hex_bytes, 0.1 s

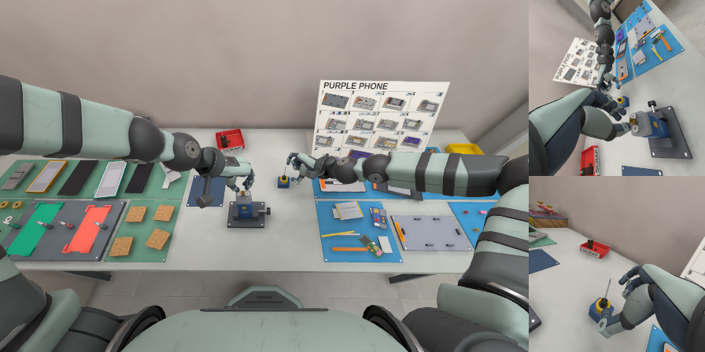R 83 539 390, -58 82 -3, -20 -10 98, 33, tips 13 8 92, 13 71 92, 5 37 62, -8 33 55. L -61 444 274, -1 100 0, -87 -1 -49, 12, tips 13 -27 105, 20 -52 105, 6 -52 106, -8 -34 55. Base. Head 0 55. Camera 622, 0 82 57, 100 0 0

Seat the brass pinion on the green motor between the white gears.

76E7F282F7CB8888A896F800800800800800800800800800800800800800800800800800800D8E800800800800800800800800800800800800800800800800800
